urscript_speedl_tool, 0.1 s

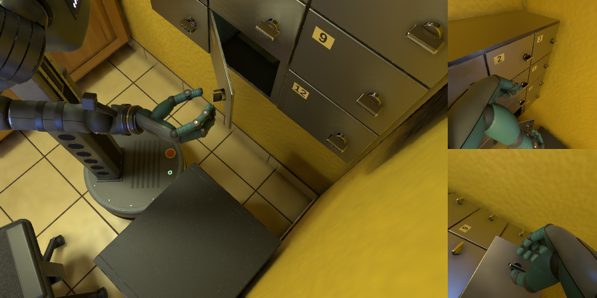R -31 603 335, 82 -23 52, 53 0 -85, 26, tips 15 26 125, 21 67 125, 4 68 125, -12 68 122, -27 69 109. L -140 131 415, 17 77 -61, -96 0 -27, 96, tips 15 12 123, 21 -106 124, 4 -107 125, -13 -107 122, -28 -104 102. Camera 1139, 2 93 36, 100 -2 0

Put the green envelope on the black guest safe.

speedl(in_tool([0.011, 0.119, -0.042, 0.17, 0.14, -0.39]), a=5) # right
rq_move(185) # right
set_thumb([0.000, 0.000, 0.000]) # right
set_index([0.000, 0.000, 0.000]) # right
set_middle([0.000, 0.000, 0.000]) # right
set_ring([0.000, 0.000, 0.000]) # right
set_little([0.000, 0.000, 0.000]) # right
speedl(in_tool([0.006, 0.002, 0.005, 0.00, 0.00, 0.00]), a=5) # left
rq_move(0) # left
set_thumb([0.000, 0.000, 0.000]) # left
set_index([0.000, 0.000, 0.000]) # left
set_middle([0.000, 0.000, 0.000]) # left
set_ring([0.000, 0.000, 0.000]) # left
set_little([0.000, 0.000, 0.000]) # left
